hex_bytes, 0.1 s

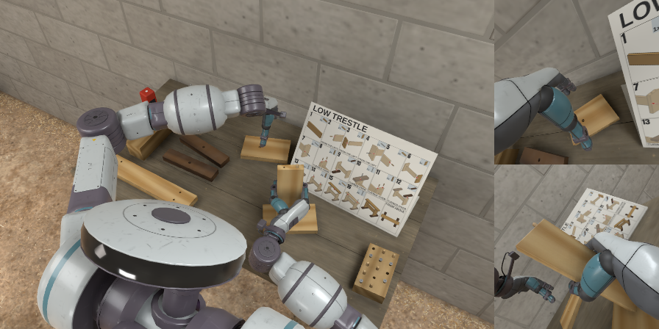R 75 1070 815, -18 1 98, 98 1 18, 26, tips 22 29 150, 30 82 151, 6 68 151. L 25 1078 1066, 0 100 -1, -27 -1 -96, 119, tips 21 13 152, 30 -129 154, 6 -129 155. Base. Camera 1222, -3 77 64, 100 4 0

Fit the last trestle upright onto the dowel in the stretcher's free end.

800800800800800800E8F8008008008008008008008008007DD7BC8D780C8177AB000800800800800800800800800800800800800
